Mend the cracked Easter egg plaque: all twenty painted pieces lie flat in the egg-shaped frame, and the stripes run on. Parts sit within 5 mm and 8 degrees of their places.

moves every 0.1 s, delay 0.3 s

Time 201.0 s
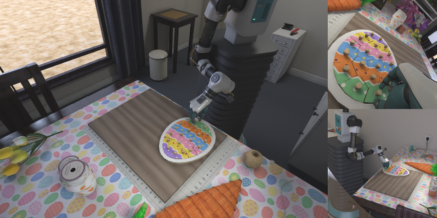C542 R539667415497600499411497454012t515528625i515565626m506544572r490540564l479540557e551628506

R499474503t500491500i500509500
R496464508
R489460518501500500500
R481464530
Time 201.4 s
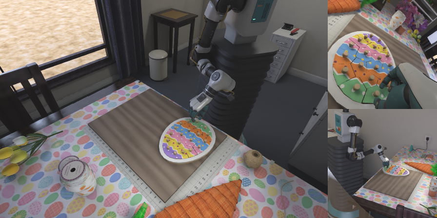C542 R539664415497600499411497454012t515528625i515566626m506544574r490540566l478539559e551628506

R477472537
R477481537
R482490530
R487495522
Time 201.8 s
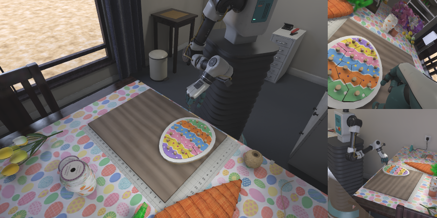C542 R533650423497600499411497454024t515520625i515574626m506543574r490540566l479539559e541625509

R494498513
R499499505
hold
hold
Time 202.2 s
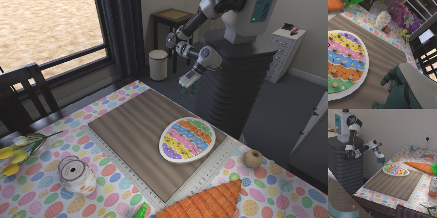C542 R526646435498600499411498454024t515519625i515574626m506543574r490540566l479539559e518609519

hold
hold
hold
hold
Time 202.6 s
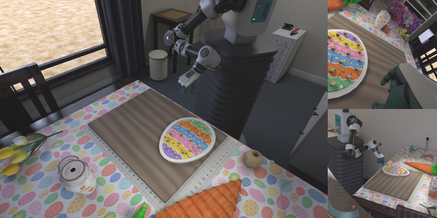C542 R526646436498600500411498454024t515519625i515574626m506543574r490540566l479539559e515606520

hold
hold
hold
hold
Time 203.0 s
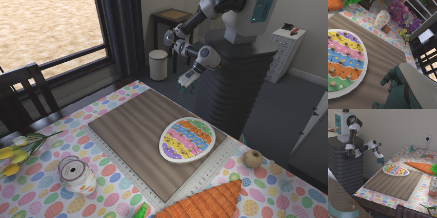C542 R526646436497600500411498454024t515519625i515574626m506543574r490540566l479539559e514606520

hold
hold
hold
hold
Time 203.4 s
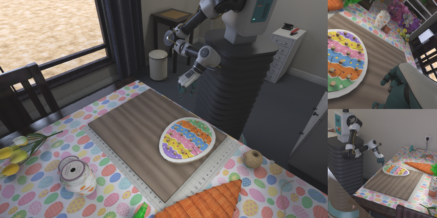C542 R526646436497600500411498454024t515519625i515574626m506543574r490540566l479539559e514606520

done
